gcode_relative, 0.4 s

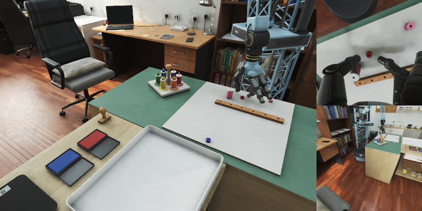R 346 364 836, -1 0 -100, -34 94 0, 48, tips 0 -37 176, 30 125 157, 0 34 178, -30 125 157. Base. Camera 1014 1182 1390, -19 -81 -56, -97 24 -2

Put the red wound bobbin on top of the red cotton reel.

G91 G1 X-0.2 Y0.0 Z-18.1 A0.0 B0.0 C0.0 S21.2
M100 (thumb) 0.0 12.9 0.0
M100 (middle) 0.0 -14.1 0.0
